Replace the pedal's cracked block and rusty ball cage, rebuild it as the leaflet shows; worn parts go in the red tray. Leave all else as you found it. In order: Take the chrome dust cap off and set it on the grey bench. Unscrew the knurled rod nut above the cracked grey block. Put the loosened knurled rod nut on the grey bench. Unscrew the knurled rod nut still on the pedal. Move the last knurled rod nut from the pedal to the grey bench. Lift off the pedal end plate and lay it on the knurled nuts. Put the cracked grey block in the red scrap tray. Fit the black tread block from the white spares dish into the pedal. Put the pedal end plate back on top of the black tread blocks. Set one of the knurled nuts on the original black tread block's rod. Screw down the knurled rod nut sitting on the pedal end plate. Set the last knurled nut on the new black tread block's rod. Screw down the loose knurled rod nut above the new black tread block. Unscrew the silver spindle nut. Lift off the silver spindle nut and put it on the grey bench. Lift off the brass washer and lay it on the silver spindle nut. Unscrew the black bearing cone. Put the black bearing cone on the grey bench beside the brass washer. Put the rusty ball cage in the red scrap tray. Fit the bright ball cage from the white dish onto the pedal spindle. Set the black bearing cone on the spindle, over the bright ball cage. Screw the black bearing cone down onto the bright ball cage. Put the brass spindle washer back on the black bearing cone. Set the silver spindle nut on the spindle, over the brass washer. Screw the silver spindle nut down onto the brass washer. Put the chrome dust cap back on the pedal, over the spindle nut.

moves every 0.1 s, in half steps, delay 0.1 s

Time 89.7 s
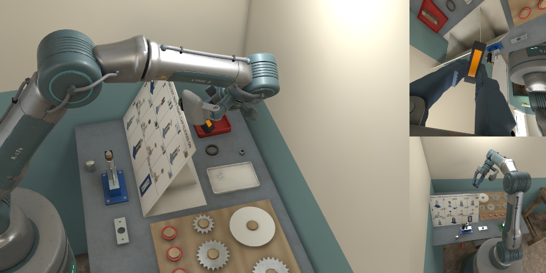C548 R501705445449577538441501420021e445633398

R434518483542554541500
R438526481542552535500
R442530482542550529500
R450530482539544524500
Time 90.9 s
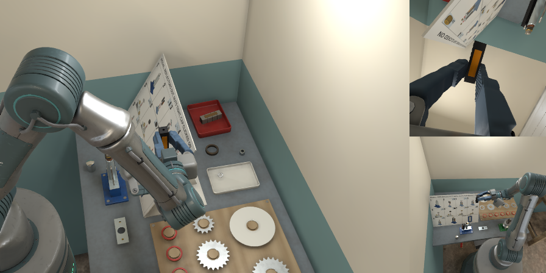C548 R480716439473519594404500472021e441628379

hold
hold
R496498501
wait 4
B493499500
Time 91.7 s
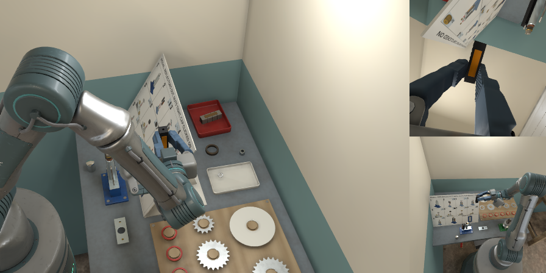C548 R480716439473519594404500472021e441628379

B480498500
B465497500
B452497500
B443496500
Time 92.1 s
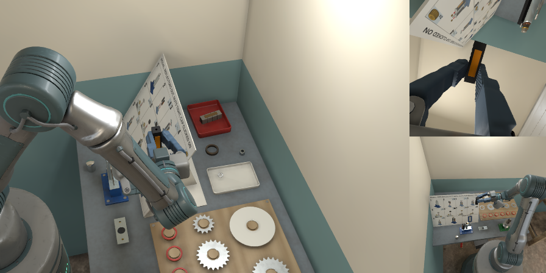C548 R473717439472519594404500472021e434628380

B437495500
B435495500
B438495500
B445496501
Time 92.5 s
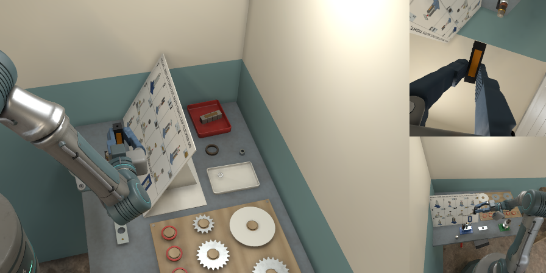C548 R444716441473519594404500472021e403628381

B454496501
B467498500
B482499500
hold
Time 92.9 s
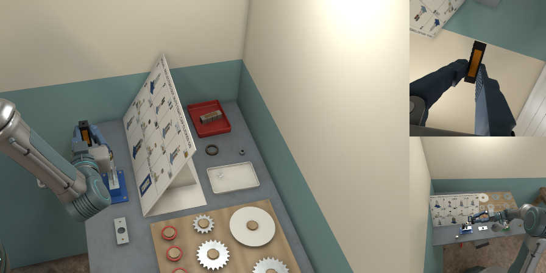C548 R427716442473519594404500472021e389628382

hold
hold
hold
R496500501
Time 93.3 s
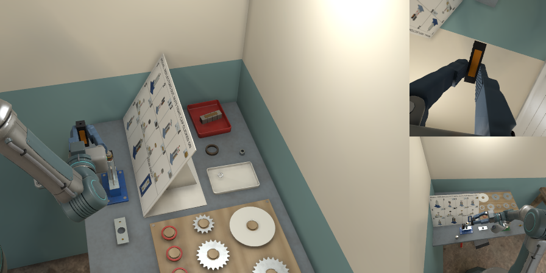C548 R428717442472519594404500472021e389628382

R513518502
R531538507
R543558510
R543570510
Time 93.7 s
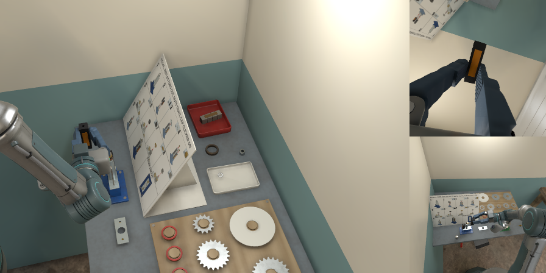C548 R432722443472519594404500472021e397634383

R536568508
R530560508
R523546506
R514538504
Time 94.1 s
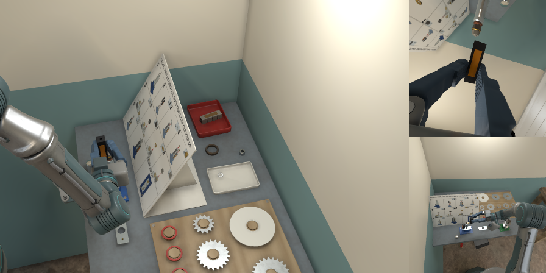C548 R439734445472518594404500471021e406642383

R506528500
R500520500
R498508499
R498500499
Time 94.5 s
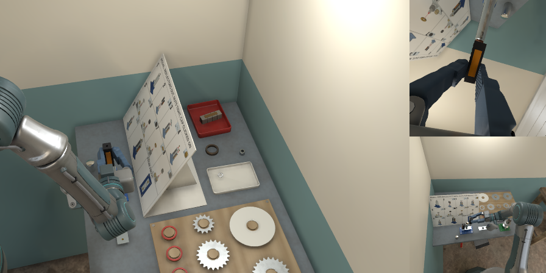C548 R441741446472519594404500472021e411648384

hold
hold
R498498499499500498500
R499498498498500499500
R499498498
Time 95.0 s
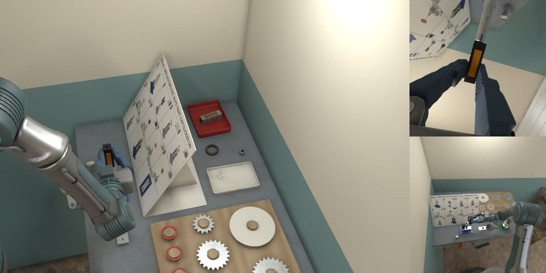C548 R441741445473519594404500472021e411647384

R499502498
R498508499
R498510499
R498508499
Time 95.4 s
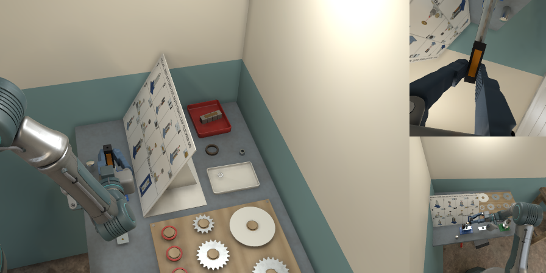C548 R441743445473520594404500472021e412648384

hold
hold
hold
R498514499
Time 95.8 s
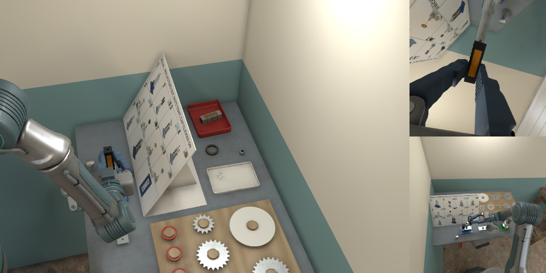C548 R441744445473520594404500472021e412649383

R498534501
R498554501
R498564499498500501500
R498564499
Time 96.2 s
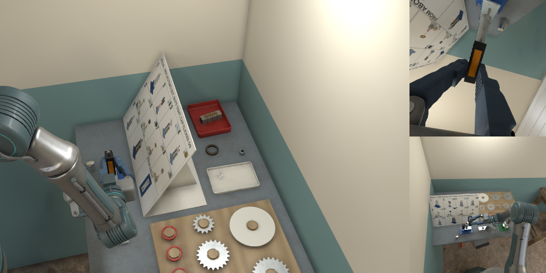C548 R441754445472520594404500472021e418656384

R498556499
R496542499
R496526499
R498514499
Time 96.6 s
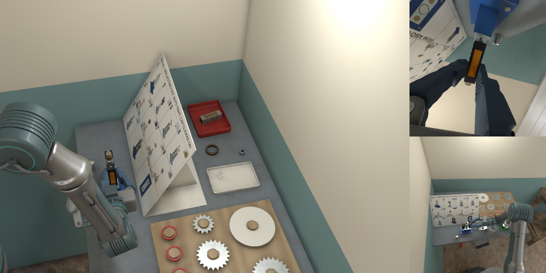C548 R441763445473520594404500472021e422662383

R498506499500498500511
hold
hold
hold
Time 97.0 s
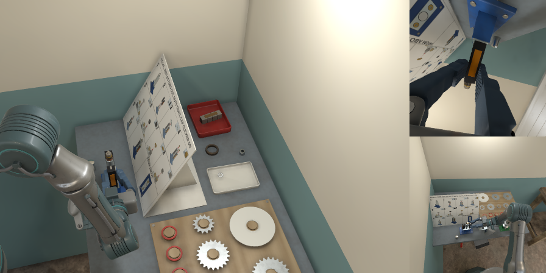C548 R441765445472520594404500471021e423664384

hold
hold
hold
hold
R496490499
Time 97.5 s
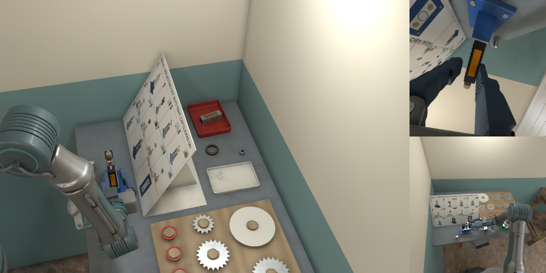C548 R441765445472520594404500471032e423664384

R493478498
R493460498
R494446495498500499506
R499442490486500496500
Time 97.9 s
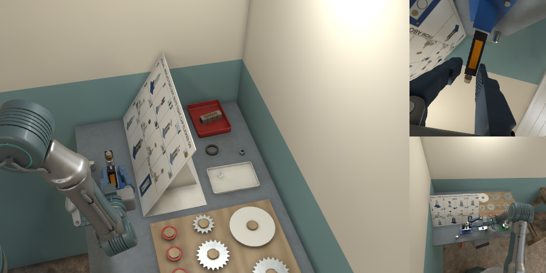C548 R440758445472521594404500471032e419658383

R502452480473500494500
R504482465455498489500
R508514451437496486500
R512538444428496484500
